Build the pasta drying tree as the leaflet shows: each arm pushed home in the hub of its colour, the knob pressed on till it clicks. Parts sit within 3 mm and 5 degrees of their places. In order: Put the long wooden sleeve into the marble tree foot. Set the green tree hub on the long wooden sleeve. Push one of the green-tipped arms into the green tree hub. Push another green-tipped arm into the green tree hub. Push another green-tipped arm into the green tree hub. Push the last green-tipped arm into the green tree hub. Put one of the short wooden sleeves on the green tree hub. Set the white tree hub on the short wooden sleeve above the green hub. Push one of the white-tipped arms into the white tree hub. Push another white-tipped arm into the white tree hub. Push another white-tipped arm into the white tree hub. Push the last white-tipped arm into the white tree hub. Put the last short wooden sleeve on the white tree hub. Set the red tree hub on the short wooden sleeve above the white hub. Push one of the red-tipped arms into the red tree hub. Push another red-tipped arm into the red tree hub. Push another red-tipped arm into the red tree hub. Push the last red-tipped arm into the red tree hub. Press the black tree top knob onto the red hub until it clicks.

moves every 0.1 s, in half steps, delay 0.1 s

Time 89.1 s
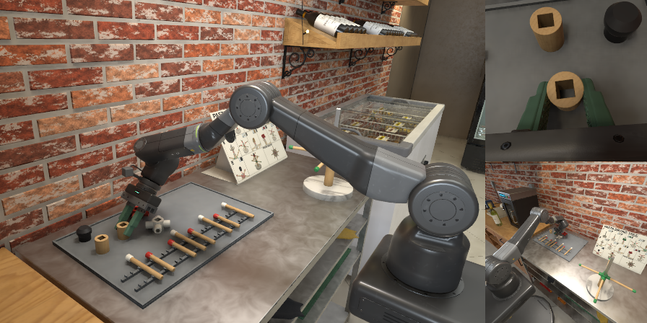C521 R423638462459576449422500562032e513540450

R503460500
R503456500
R503466500
R502478499
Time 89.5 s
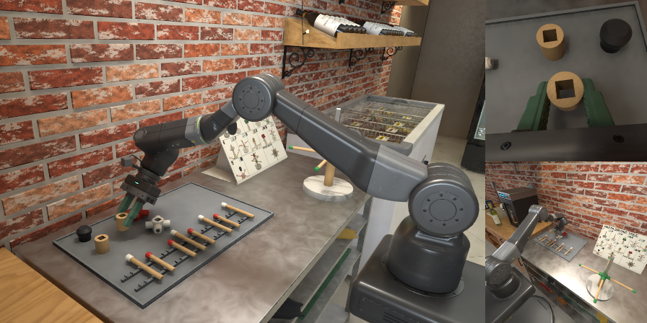C521 R423630462459576449422500562032e514536449

R502490499
hold
hold
R517484507499502498500
R533470515496506495500
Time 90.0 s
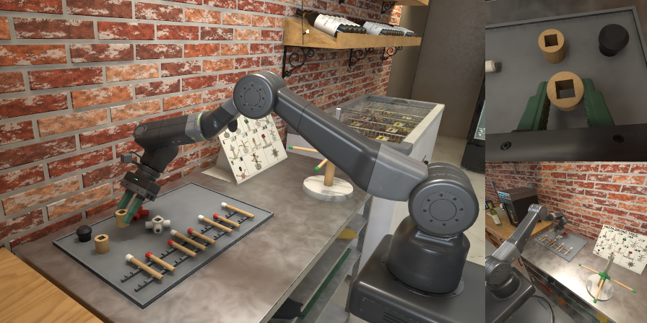C521 R423629462459576449422500562032e515535449

R557454530493510493500
R578446542490512490500
R593440553491514487500
R600442556491516487500
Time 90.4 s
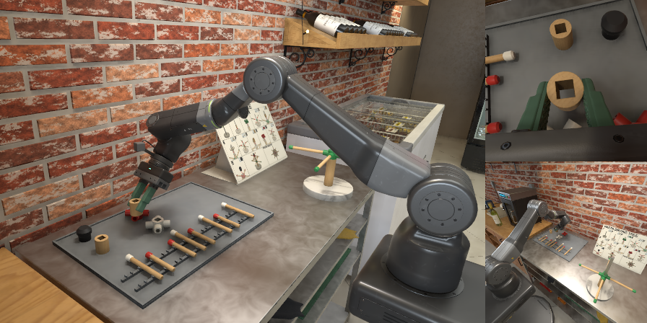C521 R437619470459575448427508568032e525520454

R604444558492518489500
R605444560492518489500
R607444558493518490500
R607448558493520490500
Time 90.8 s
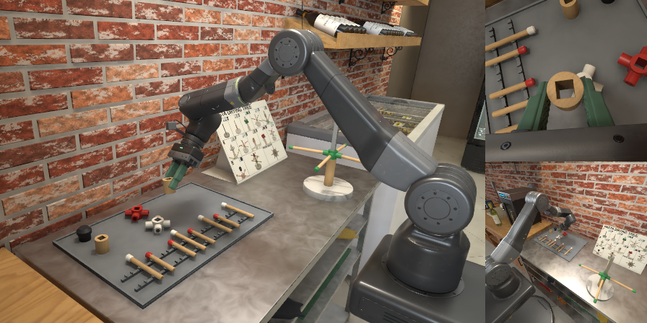C521 R458607483459575449438518577032e539507458

R605448560494522492500
R603448561495522494500
R603446561496524495500
R602448559498524497500
